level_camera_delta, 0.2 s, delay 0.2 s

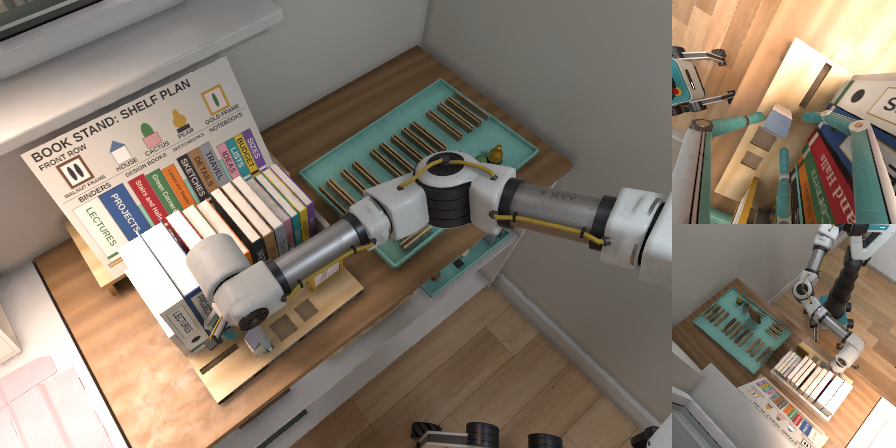R -163 939 324, 3 100 0, -64 1 77, 66, tips 0 -41 199, 33 19 199, -33 19 200. Base. Camera 1007, 0 85 52, 100 0 0

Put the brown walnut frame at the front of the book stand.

R547417516500500506511t500496500i506503500m495503500 B500500500
